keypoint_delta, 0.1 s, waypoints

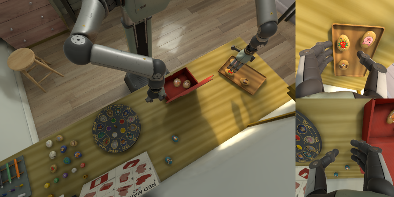R 15 806 290, 0 100 0, 87 0 49, 31, tips 0 -25 145, 23 24 147, 0 23 147, -23 24 147. L 568 879 549, -1 100 0, 70 0 71, 65, tips 0 42 145, 23 -41 147, 0 -41 146, -23 -40 146. Base. Camera 976, -3 94 34, 100 4 0

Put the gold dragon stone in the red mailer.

R500500500504500503497500498t500499500m500500500r500500500 L500501500508500497491500502t500504500i500497500m500497500r500496500 B500500500
